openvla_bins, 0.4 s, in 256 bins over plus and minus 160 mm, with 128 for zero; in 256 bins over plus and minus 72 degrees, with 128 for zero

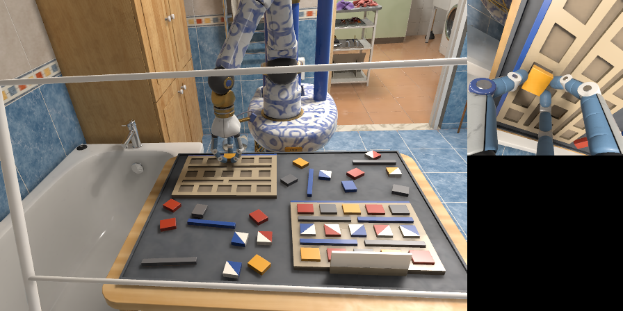R -14 5 1050, 8 85 52, -11 53 -84, 29, tips 0 -36 147, 13 9 146, -13 8 146. Base. Camera 593, -8 -85 -52

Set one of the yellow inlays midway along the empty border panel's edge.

129 132 130 129 128 128 24 128 128 128 128 128 128 128 128 128 128 128 128
